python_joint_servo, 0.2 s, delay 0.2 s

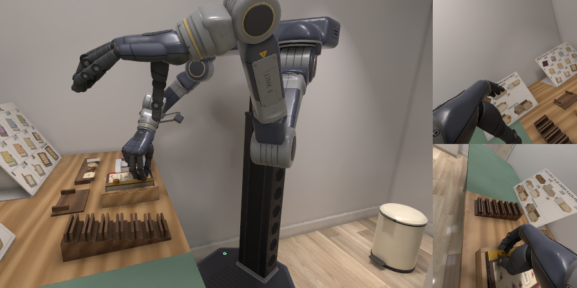R joints 56 48 -97 115 31 -69 31, 430 -86 81, 0 1 -100, 88 47 0, 9, tips 15 34 124, 23 59 126, 6 58 125, -10 43 56, -22 42 51. L joints 19 56 -2 83 57 -93 -22, 599 177 338, 20 -45 -87, -73 52 -44, 96, tips 15 12 123, 21 -106 124, 4 -106 125, -13 -107 122, -28 -104 102. Torso joints 594. Base. Camera 781 568 371, -69 -67 -25, -70 71 2
right.servo_j([0.974, 0.846, -1.691, 2.005, 0.545, -1.199, 0.541])
right.gripper.move(0.009)
right.move_thumb(0.015, 0.034, 0.124)
right.move_index(0.023, 0.059, 0.126)
right.move_middle(0.006, 0.058, 0.125)
right.move_ring(-0.010, 0.043, 0.056)
right.move_little(-0.022, 0.042, 0.051)
left.servo_j([0.338, 0.971, -0.035, 1.444, 0.999, -1.630, -0.392])
left.gripper.move(0.096)
left.move_thumb(0.015, 0.012, 0.123)
left.move_index(0.021, -0.106, 0.124)
left.move_middle(0.004, -0.106, 0.125)
left.move_ring(-0.013, -0.107, 0.122)
left.move_little(-0.028, -0.104, 0.102)
torso.move(0.594)
base.move(0.000, 0.000, 0.000)

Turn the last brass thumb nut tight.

right.servo_j([0.529, 0.617, -1.443, 1.928, -0.012, -1.840, 1.332])
right.gripper.move(0.000)
right.move_thumb(0.017, 0.050, 0.119)
right.move_index(0.022, 0.050, 0.122)
right.move_middle(0.006, 0.050, 0.122)
right.move_little(-0.021, 0.042, 0.051)
left.servo_j([0.338, 0.970, -0.036, 1.443, 0.999, -1.628, -0.394])
